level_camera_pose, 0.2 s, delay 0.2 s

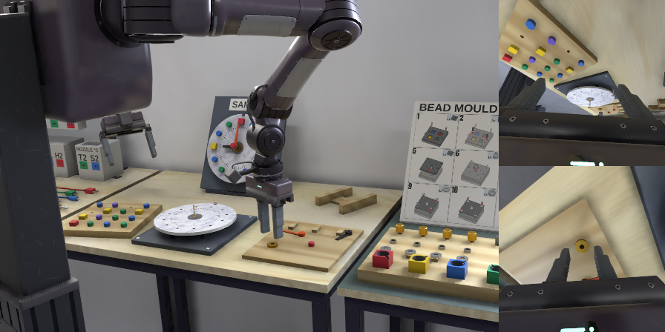R 12 522 1315, 0 100 0, -59 0 81, 36. L -349 427 1680, 26 84 -48, 88 0 48, 110. Base. Camera 571, -2 27 96, 100 7 0
R503630579500600500441500581036 L413607670526584452588500548110 B500500500

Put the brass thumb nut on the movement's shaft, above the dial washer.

R503631579500600500441500581036
